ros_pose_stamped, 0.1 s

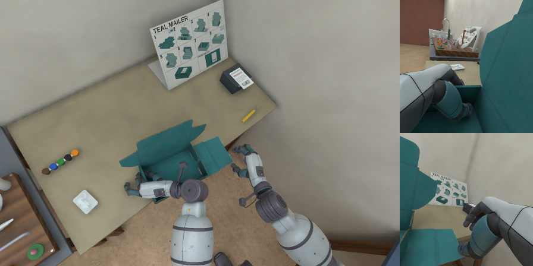R 518 -293 86, 57 -7 -82, 60 -64 47, 43, tips 21 26 153, 30 90 155, 6 90 154. L 702 53 24, 70 -2 -72, -14 -99 -10, 33, tips 21 -42 153, 29 -67 155, 9 -124 159. Base. Camera 486 118 950, 22 -37 -90, -62 -77 16
right_pose: {position: {x: 0.5176, y: -0.2926, z: 0.0856}, orientation: {x: 0.868, y: 0.394, z: 0.256, w: 0.157}}
right_gripper: {position: 0.0433}
right_thumb: {thumb_x: 0.0211, thumb_y: 0.0261, thumb_z: 0.1534}
right_index: {index_x: 0.0300, index_y: 0.0897, index_z: 0.1547}
right_middle: {middle_x: 0.0059, middle_y: 0.0899, middle_z: 0.1543}
left_pose: {position: {x: 0.7024, y: 0.0529, z: 0.0240}, orientation: {x: -0.923, y: 0.082, z: -0.376, w: 0.021}}
left_gripper: {position: 0.0325}
left_thumb: {thumb_x: 0.0213, thumb_y: -0.0423, thumb_z: 0.1528}
left_index: {index_x: 0.0292, index_y: -0.0668, index_z: 0.1552}
left_middle: {middle_x: 0.0085, middle_y: -0.1237, middle_z: 0.1586}
base: {forward: 0.0000, left: 0.0000, turn_left: 0.000}

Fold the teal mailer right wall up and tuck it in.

right_pose: {position: {x: 0.5079, y: -0.3003, z: 0.0635}, orientation: {x: 0.844, y: 0.382, z: 0.314, w: 0.208}}
right_gripper: {position: 0.0435}
right_thumb: {thumb_x: 0.0211, thumb_y: 0.0259, thumb_z: 0.1534}
right_index: {index_x: 0.0300, index_y: 0.0898, index_z: 0.1547}
right_middle: {middle_x: 0.0060, middle_y: 0.0898, middle_z: 0.1549}
left_pose: {position: {x: 0.7033, y: 0.0540, z: 0.0168}, orientation: {x: -0.914, y: 0.081, z: -0.396, w: 0.021}}
left_gripper: {position: 0.0177}
left_thumb: {thumb_x: 0.0194, thumb_y: -0.0527, thumb_z: 0.1495}
left_index: {index_x: 0.0292, index_y: -0.0529, index_z: 0.1503}
left_middle: {middle_x: 0.0085, middle_y: -0.1238, middle_z: 0.1586}
base: {forward: 0.0000, left: -0.0001, turn_left: 0.000}
